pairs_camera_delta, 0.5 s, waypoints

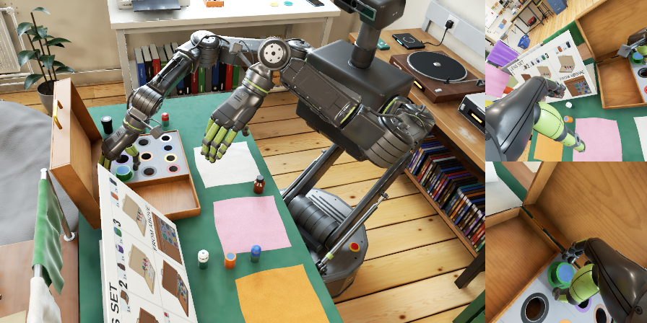R -338 28 1108, -5 73 69, -84 34 -42, 56, tips 15 11 124, 24 83 126, 7 82 125, -10 41 65, -21 39 59. L -37 -45 894, -8 72 69, 76 -41 51, 96, tips 15 12 123, 21 -106 124, 4 -106 125, -13 -107 122, -28 -104 102. Base. Camera 1635, 8 -72 -69

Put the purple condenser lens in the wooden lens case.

R: position x=+3 y=-38 z=-30 rotation rx=+0.0 ry=+0.0 rz=-0.1 grip=+2 thumb thumb_x=+0 thumb_y=-1 thumb_z=+0 index index_x=+0 index_y=+1 index_z=+0 middle middle_x=-1 middle_y=+1 middle_z=+1 ring ring_x=+0 ring_y=-1 ring_z=+1 little little_x=+0 little_y=+0 little_z=+0 | L: position x=+0 y=+0 z=+0
